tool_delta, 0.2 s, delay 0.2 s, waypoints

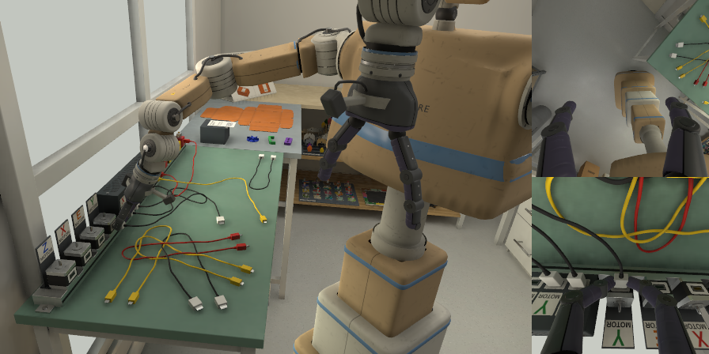R -335 528 837, -47 88 2, -6 -1 -100, 13, tips 0 -14 145, 0 15 145. L 139 220 448, 0 100 0, -58 0 81, 126, tips 0 75 146, 0 -74 147. Base. Camera 583, 2 42 91, 100 -5 0

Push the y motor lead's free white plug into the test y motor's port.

R490498506500499501487t500536476i500451461 L501501500 B500500500
